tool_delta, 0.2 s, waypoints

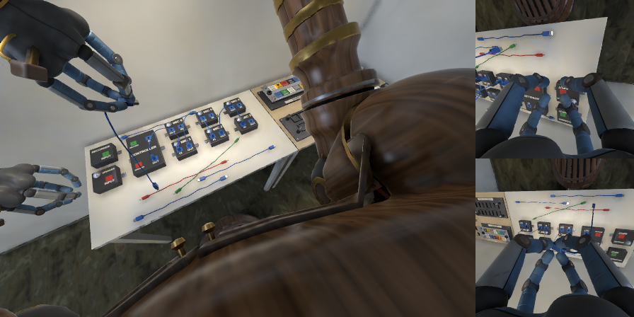R -271 262 305, 27 95 13, -92 21 32, 19, tips 0 -18 177, 19 -3 177, -3 20 177, -15 0 175. L -584 547 158, 31 94 14, -31 24 -92, 36, tips 0 28 179, 28 0 179, 0 -27 179, -28 0 179. Base. Camera 758, 0 88 47, 100 0 0

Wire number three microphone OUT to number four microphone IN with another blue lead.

R516530507499501500485t500501499i495503498m503496498r500500500 L501500500500500501501t500500500i500500500m500500500r500500500 B500500500
